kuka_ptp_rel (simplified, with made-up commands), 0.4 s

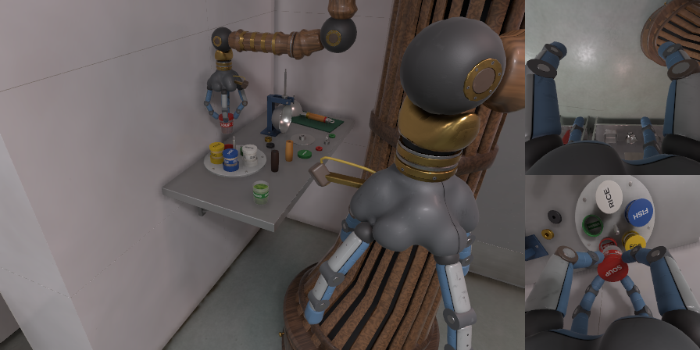R joints 15 -6 30 95 5 -89 -27, 359 -545 182, 2 1 -100, 95 -30 2, 53, tips 0 -35 178, 36 0 178, 0 38 178, -37 0 178. L joints -62 -41 71 116 39 -98 93, 397 516 361, 0 0 -100, 0 -100 0, 195, tips 0 110 179, 110 0 179, 0 -110 179, -110 0 179. Torso joints 745. Base. Camera 657 767 733, -27 -80 -53, -95 33 -1

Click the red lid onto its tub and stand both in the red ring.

R: PTP_REL {A1 0.58, A2 2.32, A3 1.95, A4 -9.28, A5 -0.91, A6 7.31, A7 -8.72}
R: GRIP(37.6)
L: PTP_REL {A1 0.09, A2 -0.02, A3 -0.06, A4 0.05, A5 0.00, A6 0.02, A7 -0.02}
